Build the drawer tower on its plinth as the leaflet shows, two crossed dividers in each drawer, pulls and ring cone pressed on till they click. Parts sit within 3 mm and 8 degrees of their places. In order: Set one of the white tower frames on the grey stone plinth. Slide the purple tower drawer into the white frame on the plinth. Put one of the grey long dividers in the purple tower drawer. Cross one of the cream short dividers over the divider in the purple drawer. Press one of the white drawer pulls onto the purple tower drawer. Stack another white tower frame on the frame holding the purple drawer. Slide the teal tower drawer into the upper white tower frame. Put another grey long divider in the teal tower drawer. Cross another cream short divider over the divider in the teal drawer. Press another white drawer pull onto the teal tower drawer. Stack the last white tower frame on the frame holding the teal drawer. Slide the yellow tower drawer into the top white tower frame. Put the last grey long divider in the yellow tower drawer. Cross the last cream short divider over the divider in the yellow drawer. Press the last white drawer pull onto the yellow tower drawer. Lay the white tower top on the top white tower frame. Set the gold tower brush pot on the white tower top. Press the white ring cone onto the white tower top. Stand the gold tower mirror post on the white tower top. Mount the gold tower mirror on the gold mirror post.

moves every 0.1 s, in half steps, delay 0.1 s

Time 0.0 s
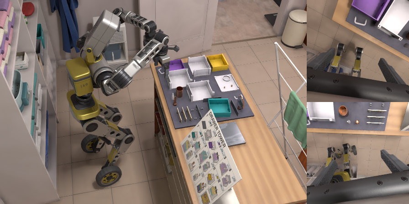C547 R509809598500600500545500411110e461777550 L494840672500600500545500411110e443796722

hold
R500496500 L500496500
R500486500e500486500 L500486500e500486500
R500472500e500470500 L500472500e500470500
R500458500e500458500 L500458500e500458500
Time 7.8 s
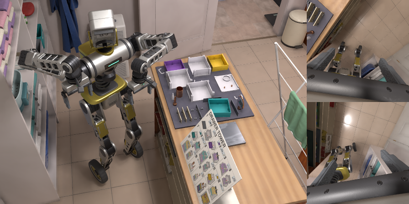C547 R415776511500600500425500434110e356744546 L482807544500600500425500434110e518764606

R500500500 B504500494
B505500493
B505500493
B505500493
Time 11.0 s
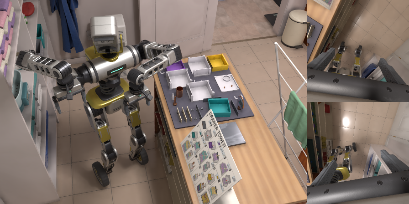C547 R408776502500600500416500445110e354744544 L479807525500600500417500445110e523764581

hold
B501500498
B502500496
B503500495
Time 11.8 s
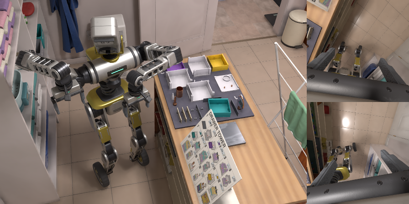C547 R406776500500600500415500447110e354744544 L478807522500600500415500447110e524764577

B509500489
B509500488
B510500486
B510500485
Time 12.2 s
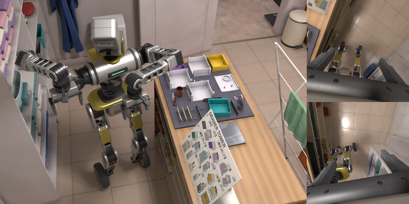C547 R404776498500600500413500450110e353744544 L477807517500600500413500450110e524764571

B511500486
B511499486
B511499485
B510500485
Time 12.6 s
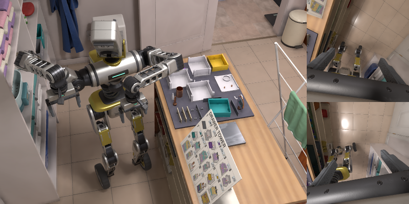C547 R401776495500600500411500454110e353744544 L475807512500600500411500454110e525764564

B510500486
B510500487
B509500488
B508500489
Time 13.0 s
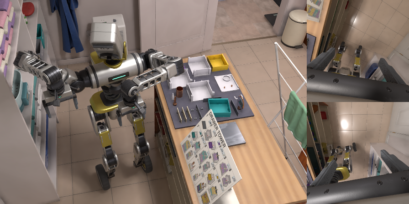C547 R399776493500600500409500458110e352744543 L473807506500600500409500458110e525764556

B508500490
B507500491
B506500492
B504500494
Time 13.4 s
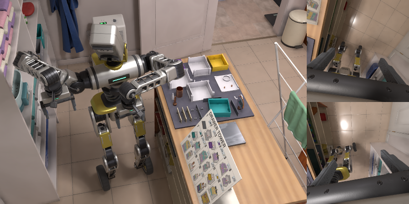C547 R397776492500600500408500460110e352744543 L472807502500600500408500460110e525764550

B503500495
hold
B502500497
B509500489
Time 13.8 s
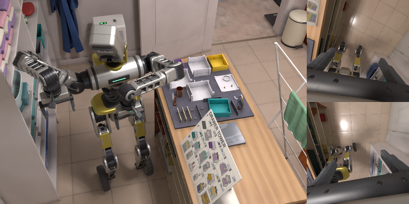C547 R396776491500600500408500461110e352744543 L471807501500600500408500461110e524764548

B521499472
R500502496 B533499455
L498502494 B539498448
L498502496 B536499452
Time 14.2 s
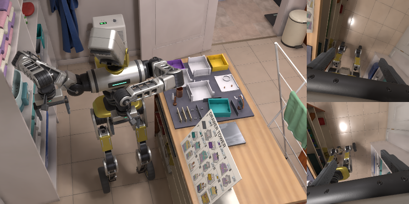C547 R390776487500600500405500470110e350744543 L465807490500600500405500470110e523764535

B525499466
B510500485
L502498506 B495500498
B483500502
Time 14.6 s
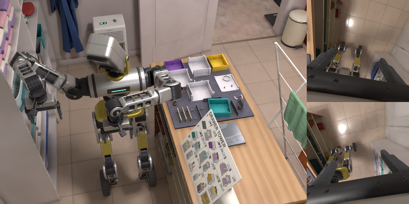C547 R384776483500600500402500478110e349744542 L459807479500600500402500478110e520764516

R500498504 B474500501
B465500500
B457500500
B449500500
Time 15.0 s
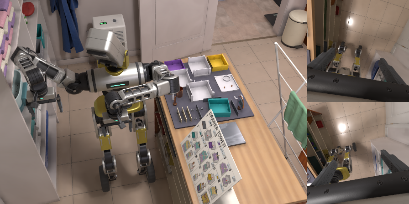C547 R381776495500600500402500478110e347744551 L457807491500600500402500478110e518764526

B443500500
L500498502 B438500499
B434500499
B431500500
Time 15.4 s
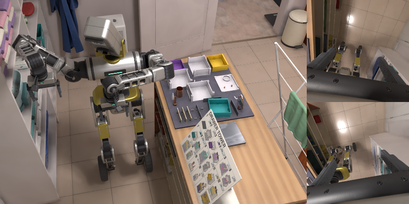C547 R376776519500600500402500478110e342744575 L451807516500600500402500478110e513764549

B430500500
B431500500
B433500500
B436500500
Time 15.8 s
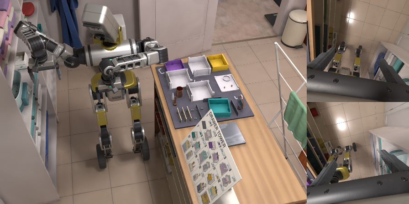C547 R369776548500600500402500478110e335744604 L445807545500600500402500478110e506764578

B440500500
B446500500
B454500500
B462500500
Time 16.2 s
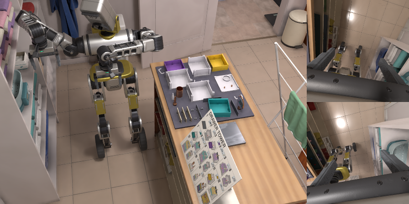C547 R364776573500600500402500478110e330744629 L439807569500600500402500478110e501764603

B471500500
B481500500
B491500500
hold
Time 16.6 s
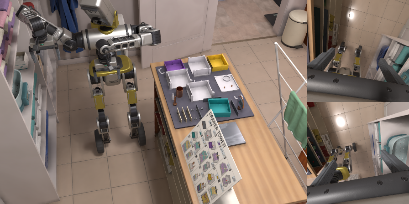C547 R361776584500600500402500478110e327744642 L437807580500600500402500478110e498764616

hold
hold
hold
L516506512500500500460
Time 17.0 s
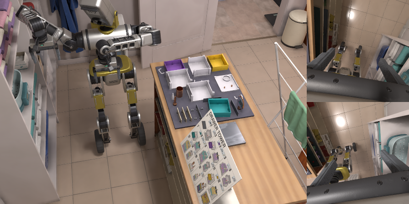C547 R361776583500600500402500478110e327744642 L437807580500600500402500478110e498764617

L536516524500500500460
L558524540500500500460
L574528552500500500460
L584532558500500500461e596514542
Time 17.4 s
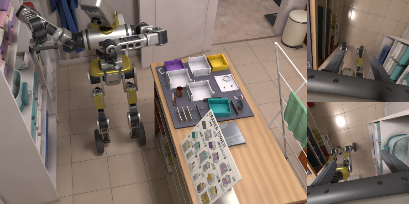C547 R361776583500600500402500478110e327744642 L446811586500600500402500478051e507765619

L586536560e594516550
L586536562e590522554
L586536562e586528560
L588536562e582530568
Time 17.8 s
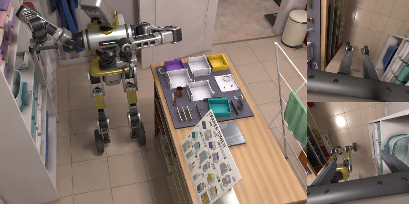C547 R361776583500600500402500478110e327744642 L464818599500600499402499478026e527769629

L588536562
L588536560502502500500
L588536560
L586534562
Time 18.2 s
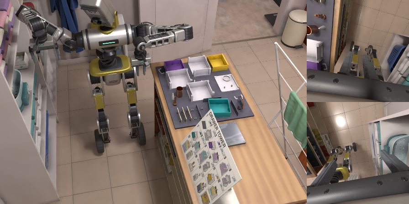C547 R361776583500600500402500478110e327744642 L483826611499600499402499479026e544776645

L586534560
L586536560
L586536560
L586536562
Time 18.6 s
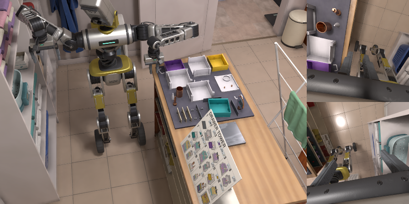C547 R361776583500600500402500478110e327744642 L501833624499600500402499479026e555788668

L586534562
L586534562
L588536560e471554622
L588536560500502498500e460552610
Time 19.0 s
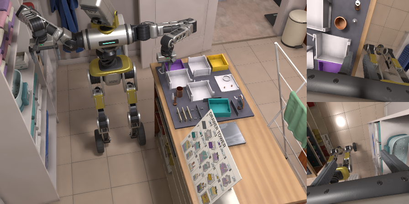C547 R361776583500600500402500478110e327744642 L520841637499600500402499479026e556799695

L586536558e454546600
L586536560e448528592
L588534560e448510582
L588534560e452502564
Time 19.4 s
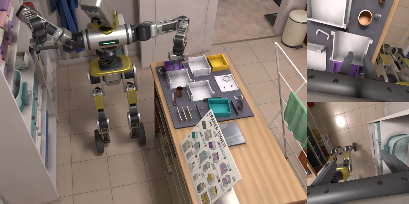C547 R361776583500600500402500478110e327744642 L538849650499600499402499480026e546809718

L586536556e460506548
L568542544e470506532
L546550530e480504520
L522550514
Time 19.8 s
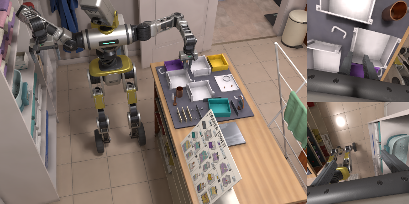C547 R361776583500600500402500478110e327744642 L554857661499600500402499480026e537810730

L508540504
L502524500
hold
hold
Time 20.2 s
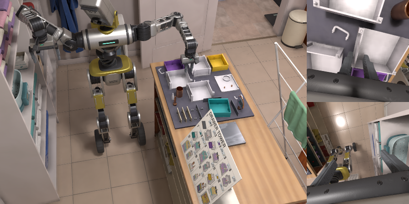C547 R361776583500600500402500478110e327744642 L556865662500600500402500480026e536810731

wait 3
L500498498
hold
L500500498
hold
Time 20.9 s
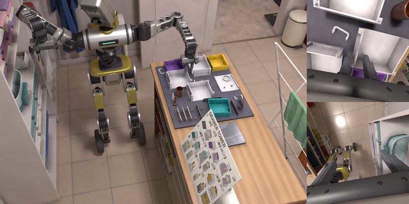C547 R361776583500600500402500478110e327744642 L556864661500600500402500480026e536810731

hold
L500518502
L500538502
L500552502e500506498
L500556500e504506492
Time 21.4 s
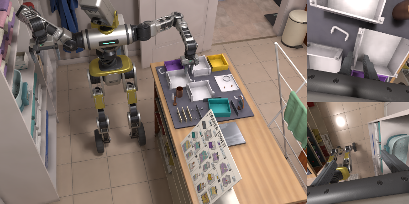C547 R361776583500600500402500478110e327744642 L555868662500600500402500480026e536810731

L500548500e504506492
L500532500
L500516500
hold
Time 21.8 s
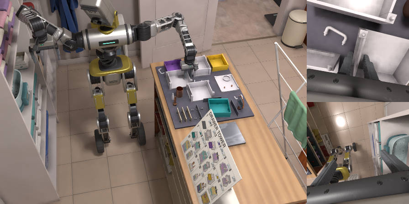C547 R361776583500600500402500478110e327744642 L556878662500600500402500480026e537811730

hold
L500500500502500500474
hold
hold
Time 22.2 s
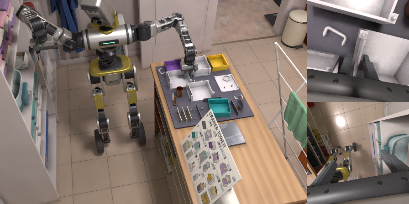C547 R361776583500600500402500478110e327744642 L556879662500600500402500480021e537810730

hold
hold
hold
L500478500
L500454500
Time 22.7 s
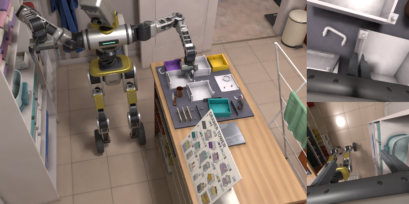C547 R361776583500600500402500478110e327744642 L556878662500600501402500480004e537810730

L500426498e494500508
L502408496500504500500e498502504
L514404484500516500500e516494484
L530414470500530502500e534492462
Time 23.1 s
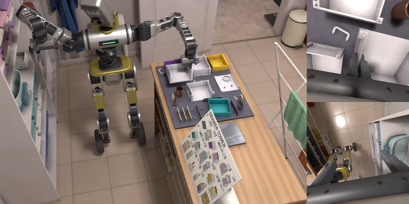C547 R361776583500600500402500478110e327744642 L556862661501600500402501482004e536810731

L550440450500548502500
L564466436500564500500
L570482428500570500500
L570486426498572500500
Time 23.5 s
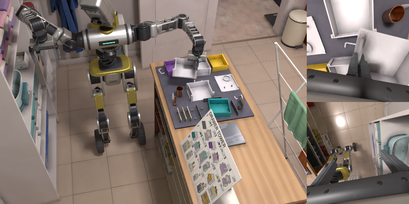C547 R361776583500600500402500478110e327744642 L567851650500600501402500521004e545807720

L572486428498572500500
L572486428500572498500
L572488428500572498500
L570488428500572498500
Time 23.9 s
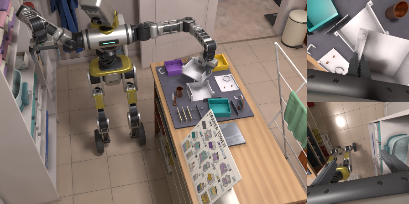C547 R361776583500600500402500478110e327744642 L582848634500600501427500568004e554802703

L568488432500568500500
L564492438500562500500
L550510454500548498500
L532528470500532498500
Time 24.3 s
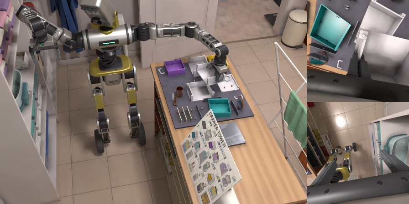C547 R361776583500600500402500478110e327744642 L596847620499600500467500594004e557798683

L516538488500514498500
L506536498
L502522502
L500508502
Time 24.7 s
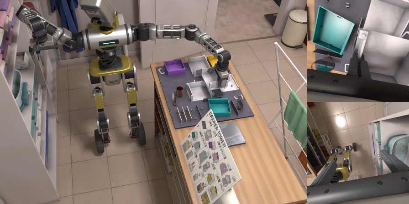C547 R361776583500600500402500478110e327744642 L598854618500600499476501597004e557798677

hold
hold
B501500500
B506500500
B516500499
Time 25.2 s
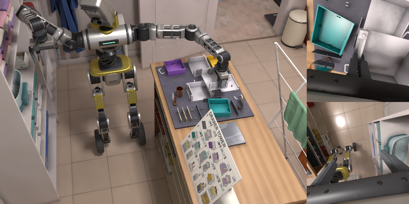C547 R361776583500600500402500478110e327744642 L598854618501600499476501597004e557798677

B527500499
B538500498
B547500498
B555500497
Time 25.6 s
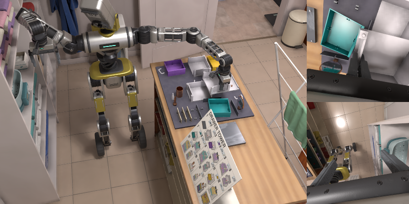C547 R363776574500600500402500478110e329744633 L601854607501600499476501597004e559798667

B561500497
B565500497
B568500497
B568499497
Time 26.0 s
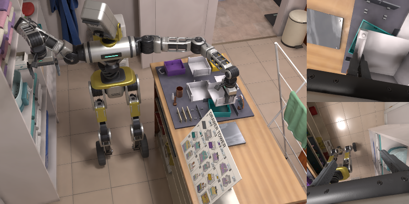C547 R368776549500600500402500479110e334744609 L605854581501600499477501597004e565798641

B566499496
L500498502502502500500 B562500497
B557500497
L500498502 B550500498
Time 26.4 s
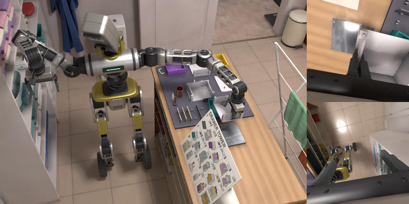C547 R372776522500600500402500480110e339744582 L610854551501600500479500598004e570798612

B542500498
B532500498
B521500499
B509500500
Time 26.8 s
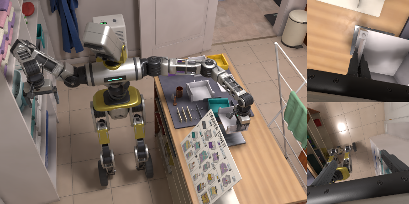C547 R376776504500600500402500481110e342744564 L614855532501600500480500598004e574798593

hold
hold
hold
hold
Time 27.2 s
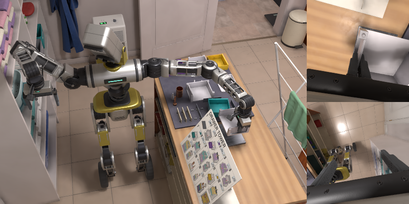C547 R376776503500600500402500481110e343744562 L614854530501600500479500598004e574798591

hold
hold
L502512504
L504530504500498500500
